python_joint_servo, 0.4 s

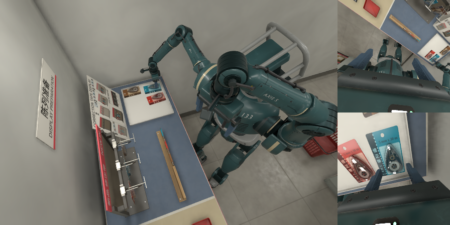R joints 44 116 -100 91 117 -40 -15, 107 -658 51, -1 0 -100, -41 -91 0, 66. L joints 158 2 -119 54 158 -115 49, 351 28 623, 0 0 -100, 0 -100 0, 110. Torso joints 445. Base. Camera 639 166 1106, -34 -43 -84, -77 64 -1
right.servo_j([0.761, 2.024, -1.743, 1.593, 2.046, -0.704, -0.261])
right.gripper.move(0.066)
left.servo_j([2.764, 0.037, -2.074, 0.939, 2.756, -2.013, 0.861])
left.gripper.move(0.110)
torso.move(0.445)
base.move(0.000, 0.000, 0.000)

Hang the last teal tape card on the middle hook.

right.servo_j([0.781, 1.946, -1.828, 1.539, 2.071, -0.626, -0.281])
right.gripper.move(0.062)
left.servo_j([2.764, 0.038, -2.074, 0.940, 2.756, -2.013, 0.861])
